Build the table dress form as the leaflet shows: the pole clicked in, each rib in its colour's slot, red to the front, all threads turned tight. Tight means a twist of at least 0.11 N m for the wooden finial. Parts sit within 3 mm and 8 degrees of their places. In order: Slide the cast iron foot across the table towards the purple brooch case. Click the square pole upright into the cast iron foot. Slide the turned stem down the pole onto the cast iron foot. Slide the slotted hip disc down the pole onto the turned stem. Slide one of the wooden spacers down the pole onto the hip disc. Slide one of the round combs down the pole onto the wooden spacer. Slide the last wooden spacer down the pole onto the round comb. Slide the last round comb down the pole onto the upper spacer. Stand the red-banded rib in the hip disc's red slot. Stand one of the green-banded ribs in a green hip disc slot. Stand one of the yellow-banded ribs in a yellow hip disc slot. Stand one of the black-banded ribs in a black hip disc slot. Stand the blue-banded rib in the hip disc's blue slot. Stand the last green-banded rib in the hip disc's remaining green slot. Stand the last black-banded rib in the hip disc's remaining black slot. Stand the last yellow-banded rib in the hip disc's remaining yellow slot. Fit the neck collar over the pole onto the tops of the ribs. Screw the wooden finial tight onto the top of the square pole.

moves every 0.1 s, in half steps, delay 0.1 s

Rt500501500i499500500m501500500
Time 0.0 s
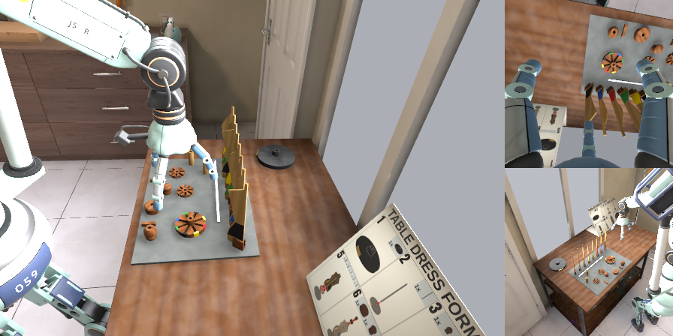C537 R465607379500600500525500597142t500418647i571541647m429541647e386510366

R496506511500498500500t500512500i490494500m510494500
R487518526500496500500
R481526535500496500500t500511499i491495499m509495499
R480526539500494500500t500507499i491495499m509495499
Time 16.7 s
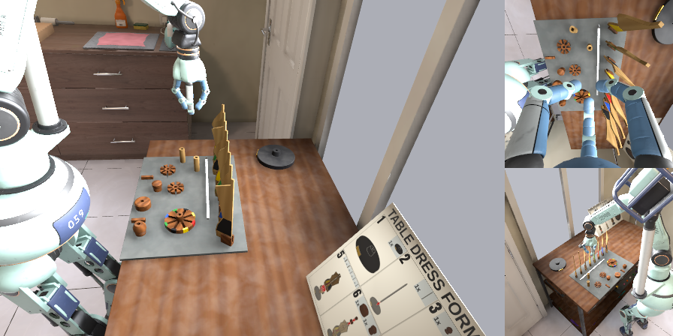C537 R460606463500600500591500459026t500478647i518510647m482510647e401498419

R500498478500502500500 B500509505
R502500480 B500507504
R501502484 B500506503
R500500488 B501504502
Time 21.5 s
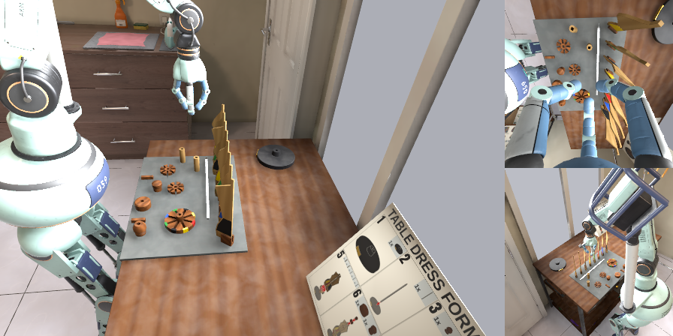C537 R460606463500600500591500459026t500478647i518510647m482510647e394493438

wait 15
Rt500491503i509505503m492505503
Rt500463504i532519504m468519504
Rt500438496i558534495m442534495
Rt500429482i559534487m441534487
Rt500449479i550529477m450529477
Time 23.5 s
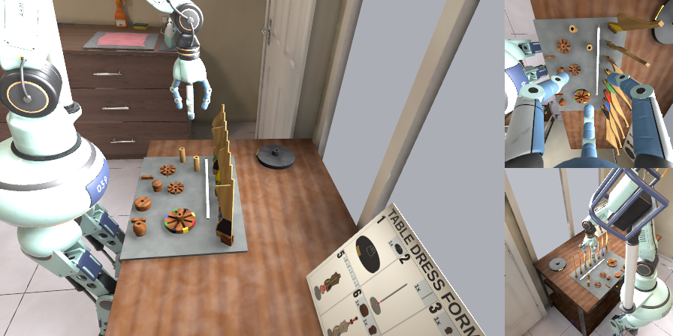C537 R460606463500600500591500459091t500445651i545526652m455526652e394493438

Rt500471482
hold
hold
Rt500495495i502501498
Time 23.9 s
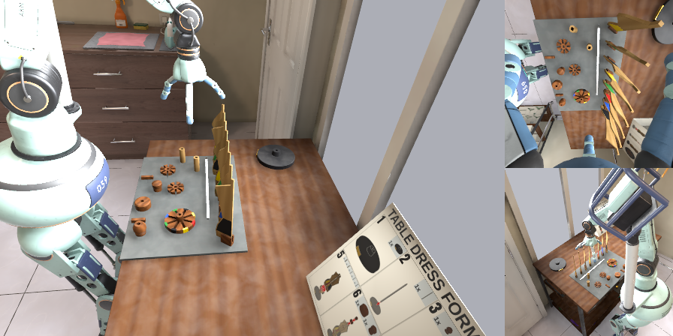C537 R460606463500600500591500459142t500395632i594554630m406555630e394493438

Rt500498497
R502500500t500503502i496498503m503498502
R526500511500506500500t500511509i489493508m511493508
R558500526500514500500t500512510i489493509
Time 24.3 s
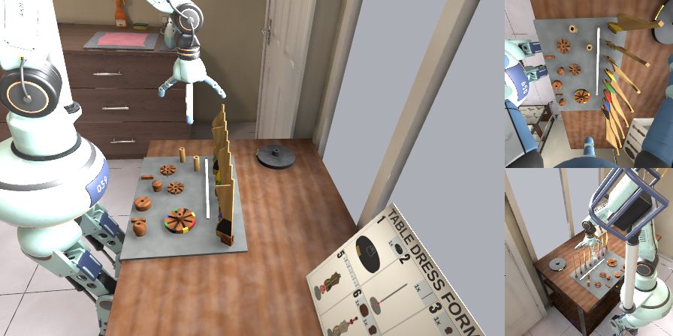C537 R460606463500600500591500459142t500392628i594554630m405555629e394493438

R580502536500518500500t500513510i490494508m511494508
R588502540500520498500t500502502i499500500m502499501
R591502543500520498500t500510505i488493506m512493507
R591502543500522498500t500501501i497498502m503498502
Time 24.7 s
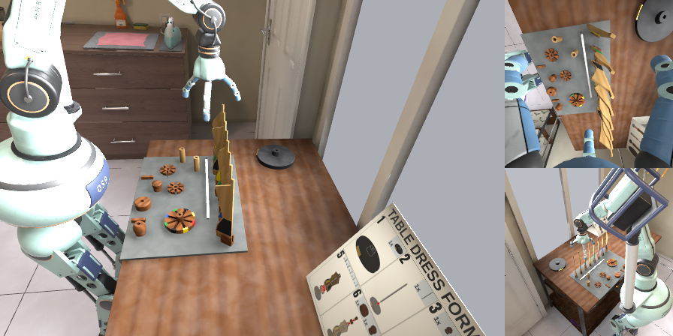C537 R478606471500600500585500447142t500405639i583548638m417548638e411500445

R590514540502522498500t500510504i484491508m514492507
R586528539502522498500t500499500i502502500m498501500
R578548538500522498500t500505502i494497503m506497503
R568564536500522498500t500497499i506504497m495503498
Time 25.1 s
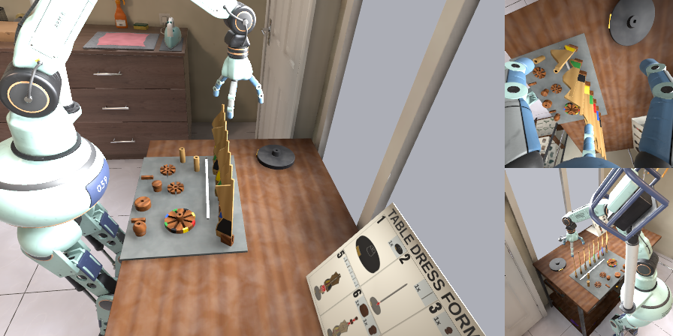C537 R498610481500600500574500433142t500411642i574543644m424543643e427512452

R561572532501522496500i504502498
R557578532503522496500
R555580531502520498500
R555580531500520498500
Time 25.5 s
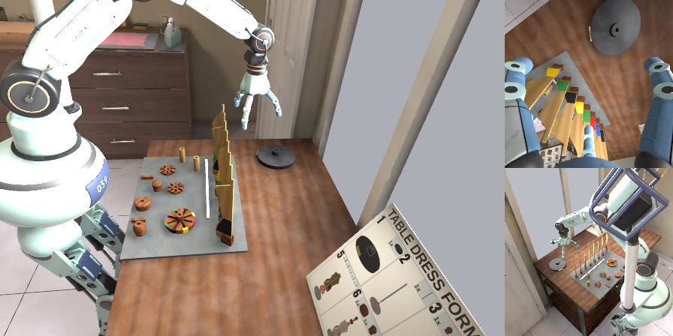C537 R509624487501600500564500423142t500409641i578545642m422545641e437523457

R555580531500522498500
R555578531501522496500
R555578531503520496500
R555580531502520498500
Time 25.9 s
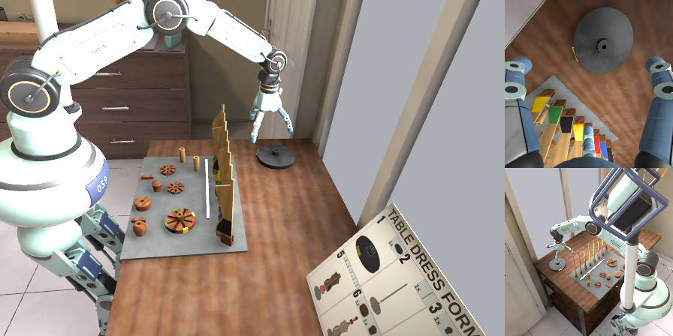C537 R522641494501600500551500414142t500409641i579545642m421545641e448543463

R553576529500520498500
R548568526500518498500
R529544516501512496500
R511518506
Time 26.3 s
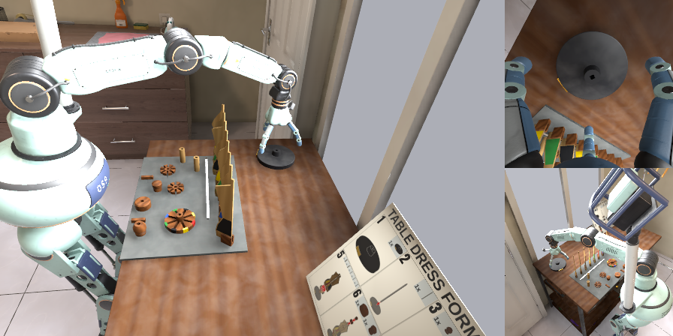C537 R533657500501600500537500407142t500409641i579545642m421545641e455571468

R504500501
hold
hold
R500520498500504500500
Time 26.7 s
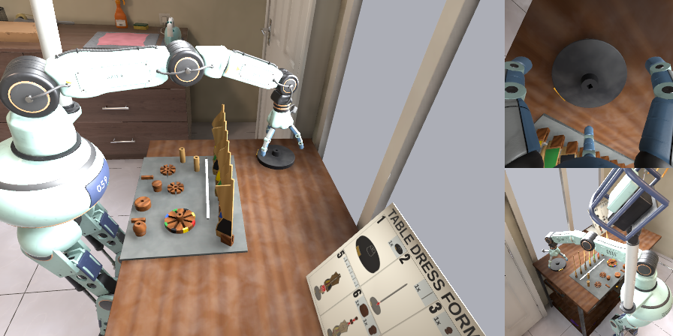C537 R534660501502600501535500407142t500409641i579545642m421545641e455575468

R501538494502506500500
R501544494502504500500
R500536498500504500500
R500534500
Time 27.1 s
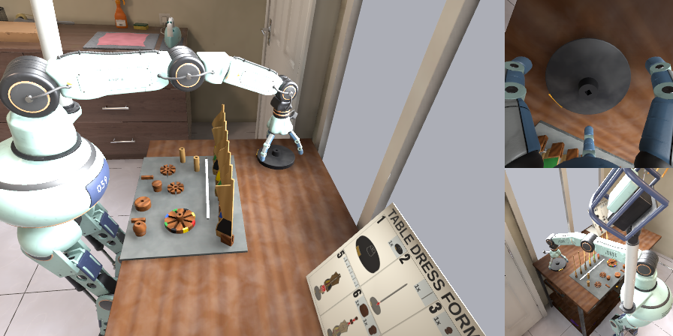C537 R534667500502600501532500405142t500409641i579545642m421545641e456582468

R500530500
R500520500
hold
hold
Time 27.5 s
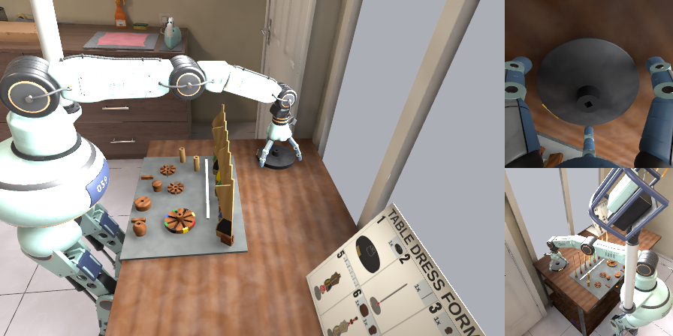C537 R534672500502600501532500405142t500409641i579545642m421545641e455586468

hold
Rt500506504i495497503m504498503
hold
Rm504498503
Rt500503502i497498503m504497503
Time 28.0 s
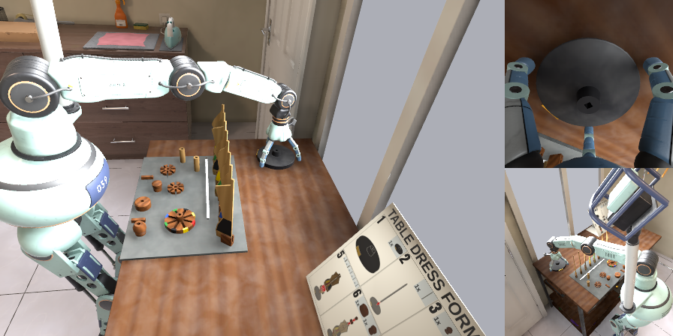C537 R534672500502600501532500405142t500414644i575543644m424544643e455586468

Ri497498502m504497503
Rt500502501i496498502m505497502
Rt500503501i494497501m505497501
Rt500504501i496498501m505498501
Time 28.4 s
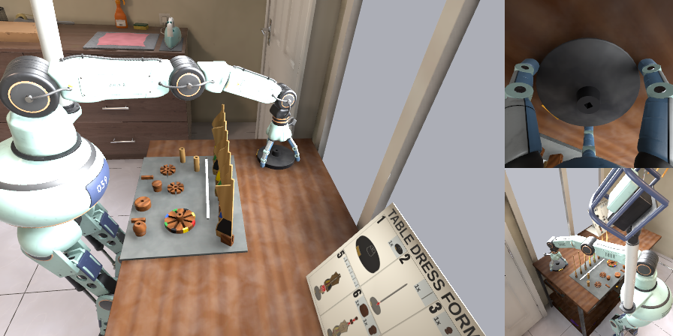C537 R534672500502600501532500405142t500417646i571541646m429541646e455586468

Rt500504500i495497500m501500500
Rt500501500i499499501m502499501
Rt500510504i484490505m517490505
Rt500522506i467481506m535480506
Rt500533506i454474503m547473503
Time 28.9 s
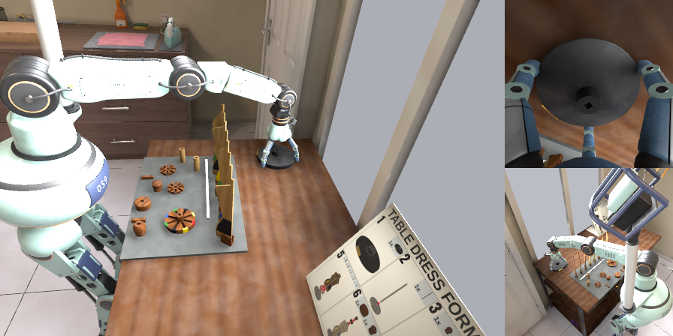C537 R534672500502600501532500405142t500419646i569540646m430540646e455586468

hold
Ri456475502
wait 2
R501500486500498500500
R500498469500496500500
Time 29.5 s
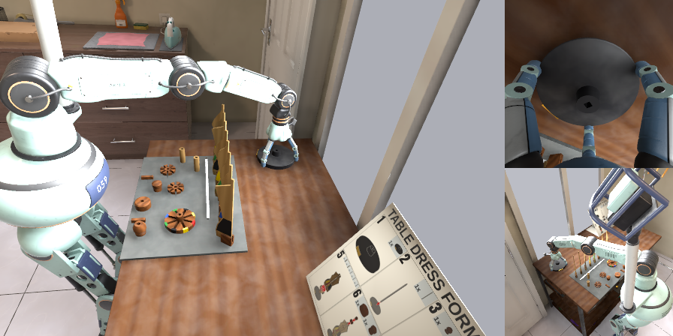C537 R534672500502600501532501405141t500420647i567538647m432538647e456584468

R500498451500494500500m544476502
R501498433500492500500i455480502m542479502
R501498423500492500500i454479501m544478501
R503498421502492500500
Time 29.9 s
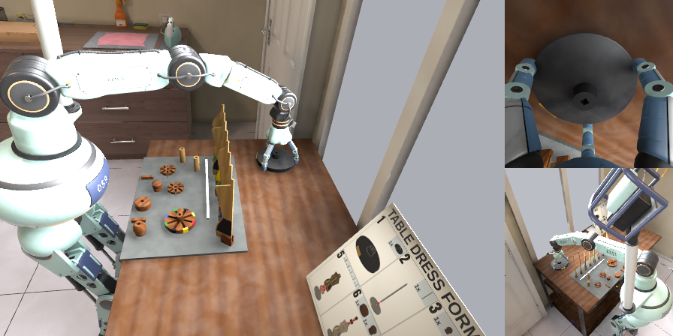C537 R534672492502600500536499407141t500415645i568534648m435535648e457578465

R503498423502494500500
R501498423502494500500
R501500423502492500500
R501500425500492500500
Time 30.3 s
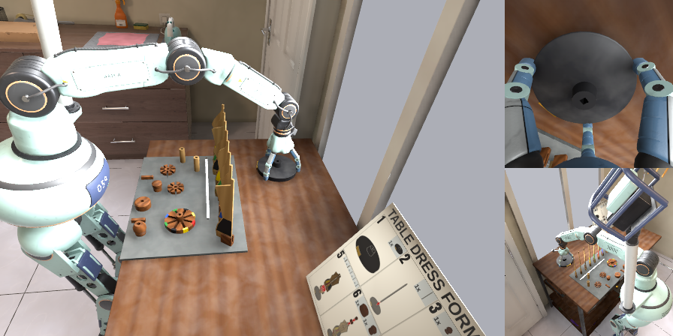C537 R534672477502600501541500409141t500413645i568533648m436534649e458569456

R501500423500492500500
R501500423502492500500
R501500421500492500500
R501500421500492500500
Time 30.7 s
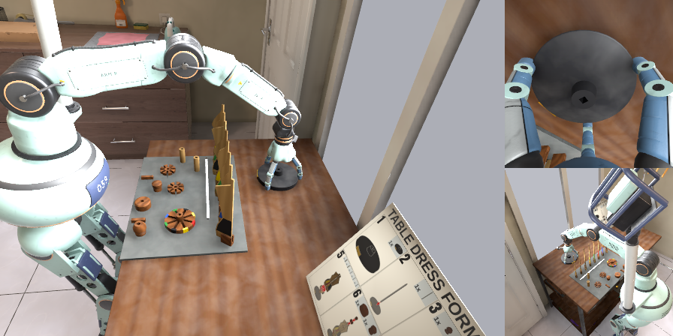C537 R534672466502600501545500411141t500412644i569532648m437533649e459566451

R499500420500492500500
R499500420500492500500
R501500423500492500500
R501500423500494500500
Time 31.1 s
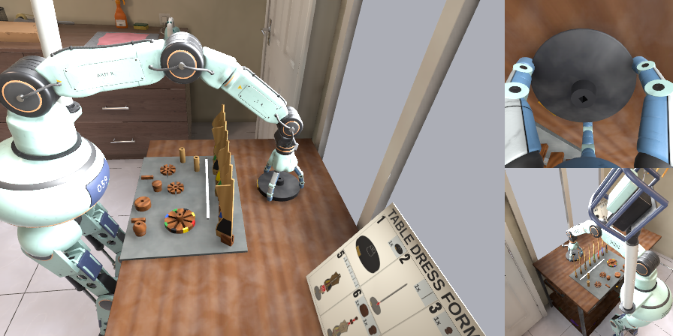C537 R534672451502600501551500414140t500412644i569531647m438533649e460563442

R499500422500494500500
R499500420500492500500
R500502418500492500500
R501502423500492498500
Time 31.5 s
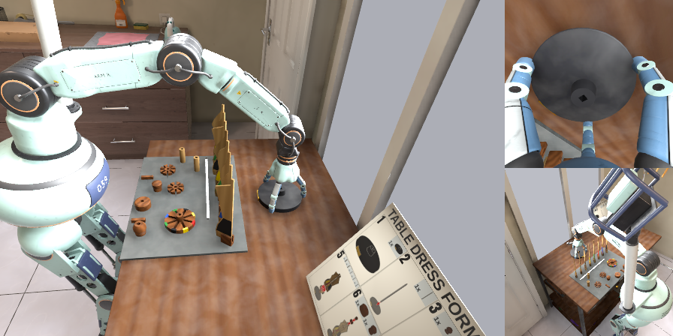C537 R534672438501600502555501417140t500411644i569531647m439533650e460562435

R499502422498492498500
R499502420498494500500
R499502420500492500500
R499502422498492498500
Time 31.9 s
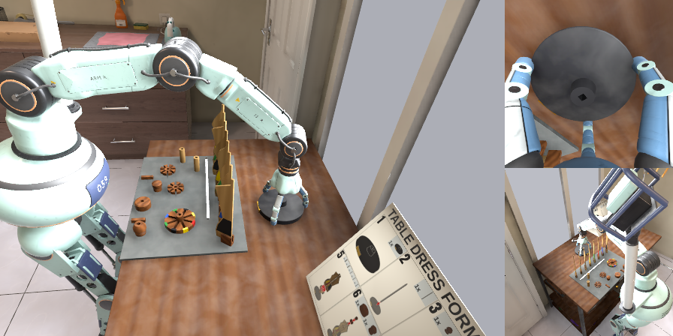C537 R534671426501600502559501419140t500410643i570531647m440532650e460562430

R499502420498492498500
R499502422498492500500
R499502431498492500500t500542509
R499504443498494498500
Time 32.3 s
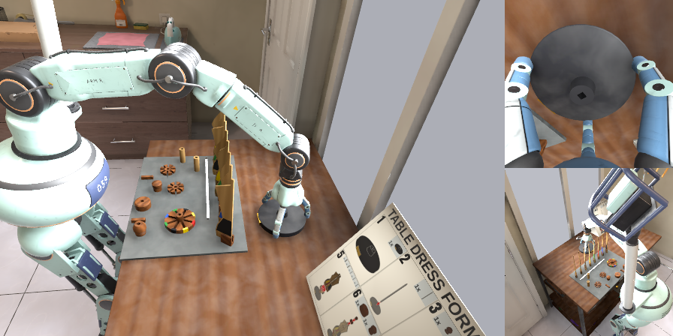C537 R534671413501600503563502422139t500410643i570531647m442531650e460564421

R500504459
hold
hold
hold
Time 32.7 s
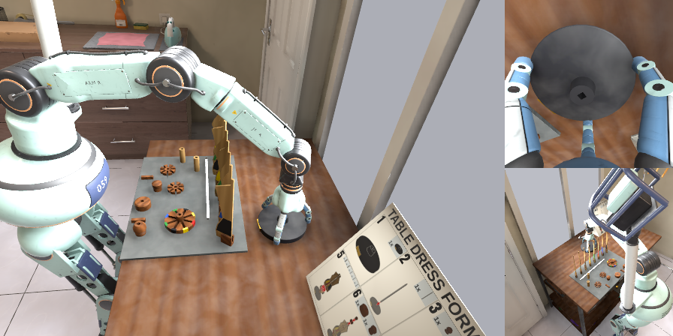C537 R534671409501600502563501423139t500410643i569532647m441531650e460564420

R502504472
R503504456498500498500
R503504445
R503504444498502498500
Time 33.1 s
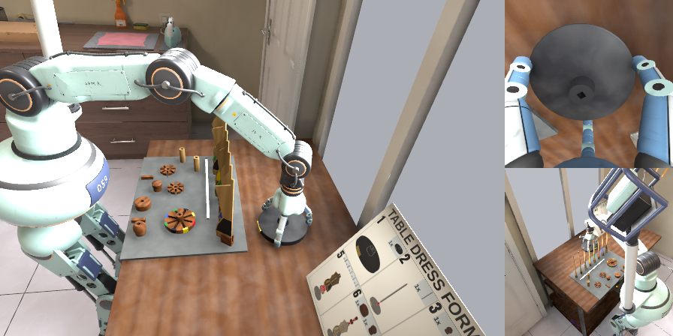C537 R535671405501600502563501423139t500408642i570530647m442530650e460566417

R501504441
R499504441498502498500
R497508444496502497500
R488524457494502499500t500531504i462483496m523489494
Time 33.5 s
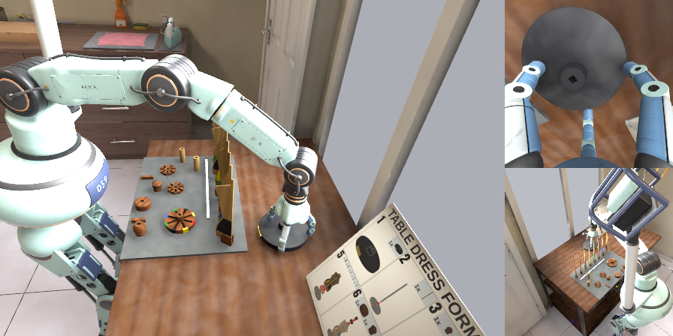C537 R535668396502600504561502421102t500427649i554526650m462520652e459567413

R487528463t500539496i458479487m523488487
R483528462492500500500t500540495
R480530459492502500500m507496494
R483530462t500539490i479483487m512493492
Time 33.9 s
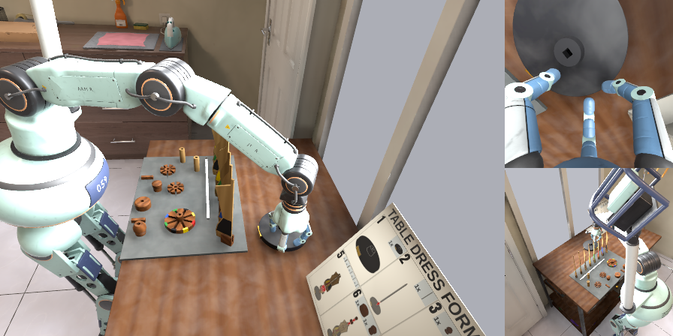C537 R532668389500600506560505420042t500449647i517512642m487508640e458568408

R485526460t500537489i484490491m514491492
R489524465490502498500t500531490i487492493m515491491
Rt500516496i489494496m513493494
R498502498495500497500t500509499i487495496m514494494
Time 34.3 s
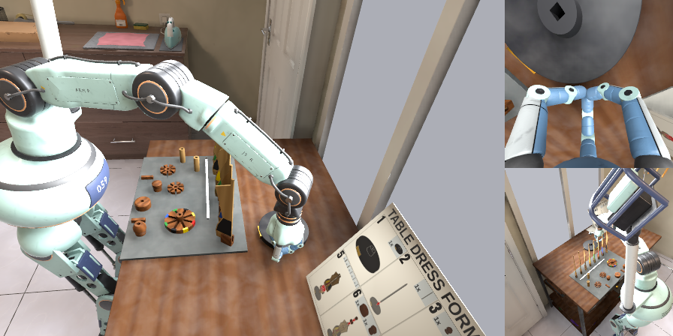C537 R530672382501600504558503419000t500489637i505501635m494501636e457567405

R500498500t500486509i514510511m487510510
Rt500498508i509508510m492507509
Rt500500507i508507508
Rt500469506i501501503m499501503
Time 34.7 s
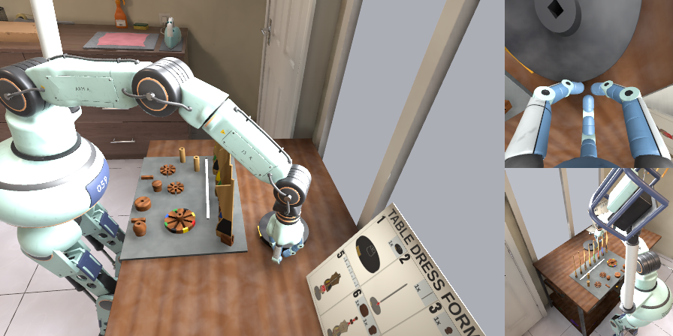C537 R530672382502600502559500419015t500484646i513507645m487507645e457566405

R500500500t500448500i497499501m503499501
Rt500463498i496498500m504498500
Rt500490497i496498500m505498500
Rt500491498i496497500m505498500
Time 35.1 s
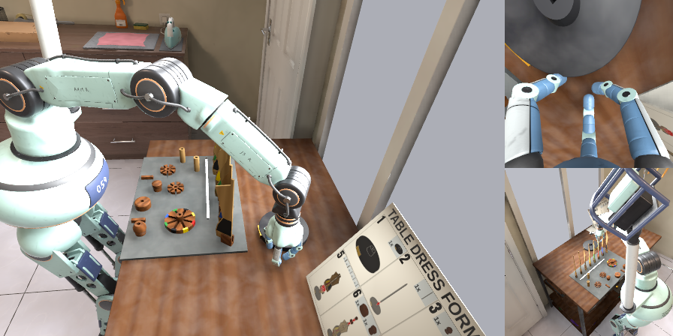C537 R529672380502600501559500419031t500455647i510506647m489506647e457566405

Rt500500499i496497500m504498500
Rt500505500i496497500m505497500
Rt500505500i495497500m505497500
hold
